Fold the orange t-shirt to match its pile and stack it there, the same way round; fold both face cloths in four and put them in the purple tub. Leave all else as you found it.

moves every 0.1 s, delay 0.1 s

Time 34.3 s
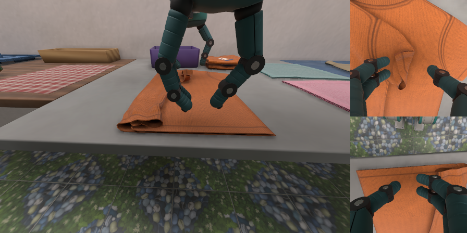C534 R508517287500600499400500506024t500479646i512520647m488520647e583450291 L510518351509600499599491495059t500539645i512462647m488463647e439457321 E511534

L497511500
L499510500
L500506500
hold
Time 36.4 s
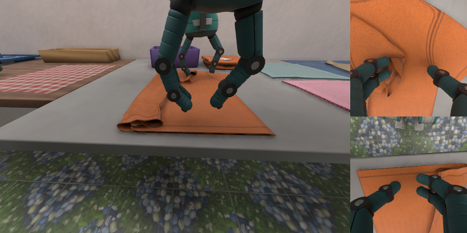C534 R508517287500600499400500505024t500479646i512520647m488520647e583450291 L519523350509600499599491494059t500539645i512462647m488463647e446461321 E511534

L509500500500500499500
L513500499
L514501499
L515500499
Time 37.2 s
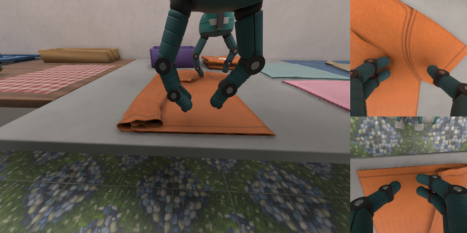C534 R508517287500600499400500506024t500479646i512520647m488520647e583450291 L530522350510600499599490494059t500539645i512462647m488462647e456461320 E511534

L506486498
L502485497
L500486496
L499488495
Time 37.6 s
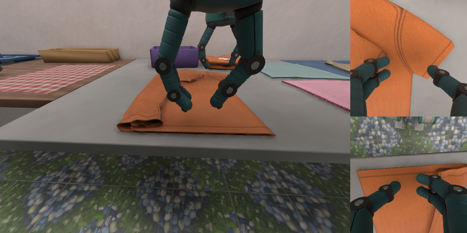C534 R508517287500600499400500505024t500479646i512520647m488520647e583450291 L533516348510599500599490495059t500539645i512462647m488462647e460458319 E511534

L499491496
L500495498
hold
hold
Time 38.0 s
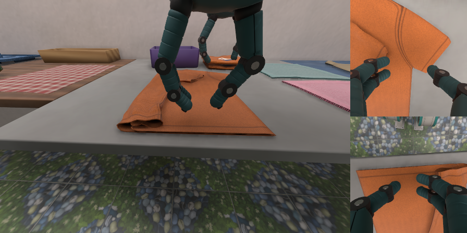C534 R508517287500600499400500505024t500479646i512520647m488520647e583450291 L533513347510599500599490495059t500539645i512462647m488462647e459456319 E511534

hold
B500498500
B501492500
B503484500
B504476500
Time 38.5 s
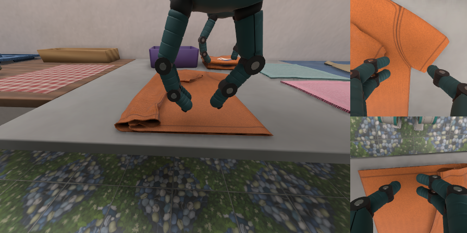C534 R509517287500600499400500506024t500479646i512520647m488520647e583450291 L533513347510599500599490495059t500539645i512462647m488462647e458456319 E511534

L502501500 B504472500
B504471500
B504473500
B504478500
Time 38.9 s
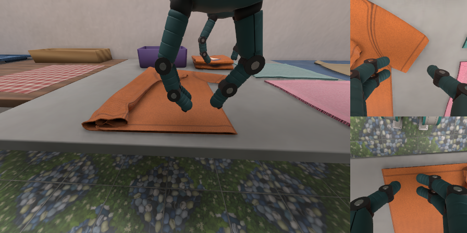C534 R508517287500600499400500506024t500479646i512520647m488520647e582450292 L533513347510600500599490494059t500539645i512462647m488462647e457456319 E511534

L499500500 B503485500
hold
hold
hold
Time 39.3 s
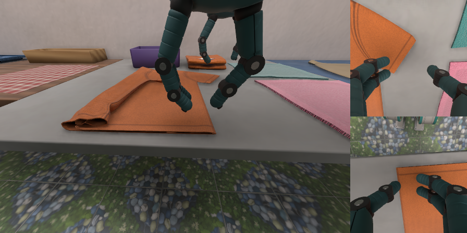C534 R508517287500600499400500505024t500479646i512520647m488520647e583450291 L533513347510600499599490495059t500539645i512462647m488462647e458456319 E511534

hold
hold
hold
hold
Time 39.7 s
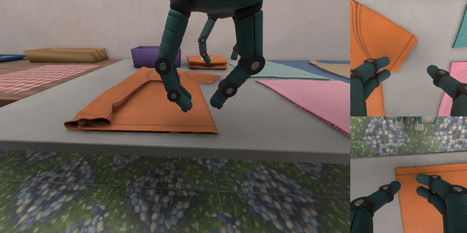C534 R508517287500600499400500506024t500479646i512520647m488520647e583450291 L533513347510599500599490495059t500539645i512462647m488462647e458456319 E511534

L500501501t500497500i500503500m500503500
R500501500 L500503503500500501500t500488500i500512500m500512500
R501502500 L500504504500500502500t500488500i500512500m500512500
R501502500 L500504505500500502500t500488500i500512500m500512500
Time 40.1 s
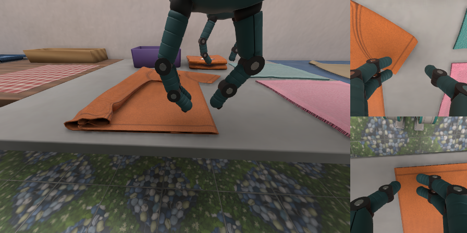C534 R508517287500600499400500505024t500479646i512520647m488520647e583450291 L533514348509600499599491494046t500532646i512468647m488469647e459456319 E511534

R501502500 L500505506500499502500t500496499i500503499m500503499
R501502500500499500500 L500505506500499502500t500487496i500510497m500510497
R501503500 L501506506500500502500t500498500i500502500m500502500
L501506507501500503500t500489497i500509498m500509498
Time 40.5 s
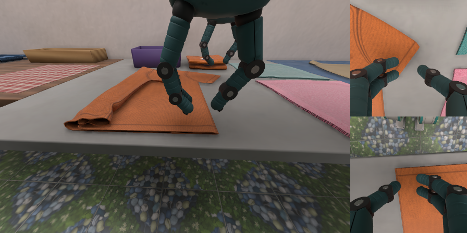C534 R509518287500600499400500505024t500479646i512520647m488520647e584450291 L533516350506600499600494495024t500520644i512479645m488479645e462457318 E511534

R500502501 L500506507t500502502i500500501m500500501
R500503501501499500500 L500505506500499502500t500495499i500504499m500504499
R501503500 L500505506500499502500t500505502i500498501m500498501
L501505505500500502500m500498501
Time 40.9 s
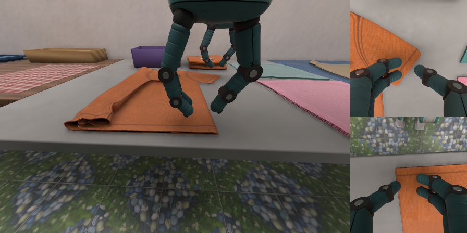C534 R509519287500600500400500504024t500479646i512520647m488520647e584451291 L533518353502600500600498496018t500517644i512482645m488482645e466458317 E511534

R501501500 L500504504500500502500i500498501
R500501500 L500503503
R500501500
hold
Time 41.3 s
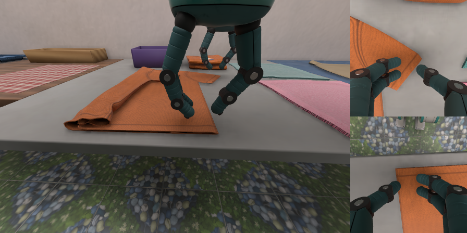C534 R509520287500600500400500504024t500479646i512520647m488520647e584451291 L533520355500600500600500496024t500521645i512480646m488480646e470459316 E511534

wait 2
R500502500 L500502501
R499505500 L500506501
R499508499 L500509501
R499509499 L499509502
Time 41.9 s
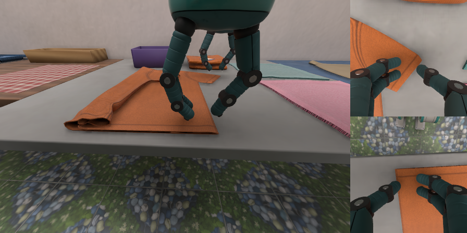C534 R509521287500600500400500504024t500479646i512520647m488520647e584452291 L533521355500600500600500496024t500521645i512480646m488480646e470460316 E511534

R499508499 L499508502501500501500
R499506500 L500507501
L501504500500500500500
R500501500 L500501500
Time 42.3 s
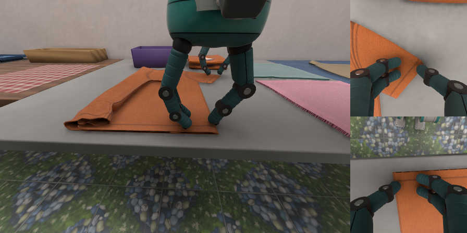C534 R509524287500600500400500504024t500479646i512520647m488520647e583454292 L533525356499600501600501496024t500521645i512480646m488480646e470461316 E511534

hold
hold
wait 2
R500501500 L500502500
R500502500 L500503500
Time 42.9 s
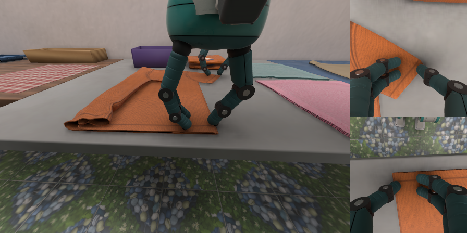C534 R509525287500600500400500504024t500479646i512520647m488520647e583455292 L533525356500600500600500496024t500521645i512480646m488480646e470462316 E511534

R500503500 L500503500
R500503500 L500503500
R500503500 L500503500
L500503500
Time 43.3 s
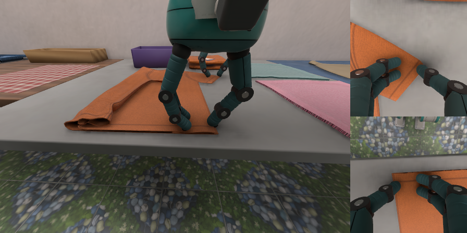C534 R509525287500600500400500504024t500479646i512520646m488520646e583455292 L533526356500600500600500496024t500521645i512480646m488480646e470462316 E511534

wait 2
Rt500505500i500496501m500496501 Lt500496500i500504500m500504500
R499503500m500496500 L498503500
R497502500t500505500i500496500m500495500 L497503500t500496500
R497502500t500505500i500495500m500495500 L496503501t500496500i500504500m500504500
R496502501t500505500i500495500m500496500 L495503501t500496501i500503501m500503501
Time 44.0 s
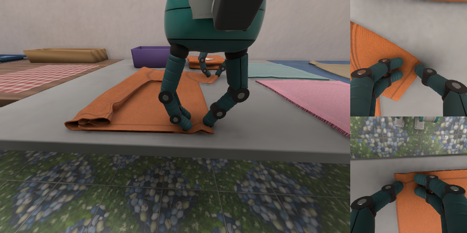C534 R508525287500600500400500504015t500483646i512516646m488516646e583455292 L532526356500600501600500496017t500518645i512484646m488484646e470462316 E511534

R496502501t500505500m500496500 L495503501t500496501i500503501m500503501
R496502500t500505500i500496500m500496500 L495503501t500496500i500504500m500504500
R496502500t500505500i500496501m500496501 L495503500t500495500i500504500m500504500
R496502501t500505500i500497501m500496501 L495503500t500495500i500504501m500504501
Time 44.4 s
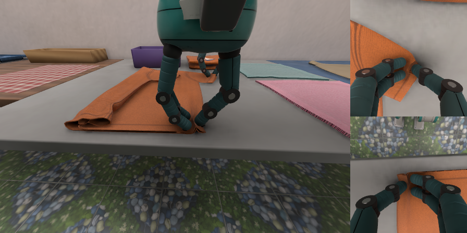C534 R506525287500600500400500504003t500489645i512510646m488510646e581455293 L530526356500600501600500496007t500513646i512489646m488489646e468462317 E511534

Rt500505500i500496500m500496500 Lt500495500i500504501m500504501
Rt500501500i500495500m500495500 L498504500t500495500i500504500m500504500
Rm500495500 Lt500495500i500505500m500505500
Ri500494500m500494500 L499504500t500495500i500505500m500505500
